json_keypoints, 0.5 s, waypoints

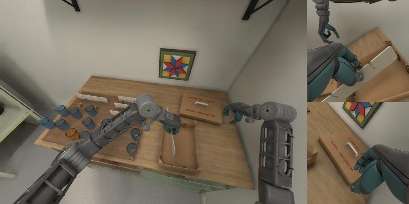R 665 -300 1035, 0 0 -100, 92 40 0, 34, tips 15 22 124, 23 71 125, 6 71 125, -10 41 67. L 509 -6 1039, 2 -7 -100, -20 98 -7, 0, tips 16 -40 124, 24 -52 125, 5 -51 125, -10 -38 59. Base. Camera 235 19 1574, 63 16 -76, 24 -97 0
{"right": {"points": [665.1, -299.1, 1154.9, 640.5, -310.4, 1034.9, 689.9, -288.7, 1034.9], "thumb": [14.5, 22.0, 124.0], "index": [23.3, 70.9, 125.4], "middle": [6.5, 71.0, 124.9], "ring": [-10.1, 40.5, 66.5]}, "left": {"points": [506.5, 2.7, 1158.3, 507.1, 4.0, 1037.9, 511.1, -15.5, 1039.3], "thumb": [16.4, -39.7, 123.5], "index": [24.4, -52.4, 124.5], "middle": [4.6, -50.6, 125.3], "ring": [-10.1, -38.1, 58.8]}, "base": [0.0, 0.0, 0.000]}

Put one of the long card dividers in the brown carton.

{"right": {"points": [665.0, -299.2, 1154.9, 640.3, -310.4, 1034.9, 689.8, -288.6, 1034.9], "thumb": [14.6, 21.8, 124.0], "index": [23.3, 71.1, 125.4], "middle": [6.4, 71.1, 124.9], "ring": [-10.1, 40.5, 66.6]}, "left": {"points": [488.2, -88.5, 1124.6, 489.0, -88.0, 1004.2, 490.5, -107.9, 1005.8], "thumb": [19.3, -67.3, 110.5], "index": [20.6, -39.7, 118.4], "middle": [5.1, -35.3, 116.4], "ring": [-10.1, -38.1, 58.7]}, "base": [-0.1, 0.0, 0.000]}
